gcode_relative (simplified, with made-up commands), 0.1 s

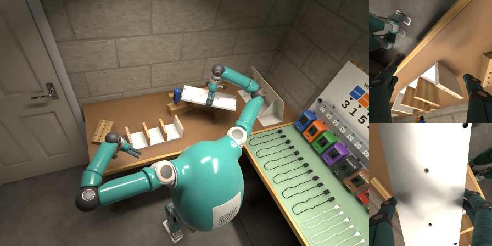R 421 -303 264, 5 -4 -100, -76 64 -6, 124, tips 0 -75 145, 12 66 146, -12 66 146. L 358 297 130, 20 -33 -92, 84 54 -1, 126, tips 0 75 145, 12 -74 147, -12 -74 146. Base. Camera -326 475 1234, 50 -41 -77, -51 -85 12

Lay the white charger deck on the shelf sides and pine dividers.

T1 G91 G1 X1.0 Y12.4 Z2.5 A0.0 B0.0 C-5.0 S109.5
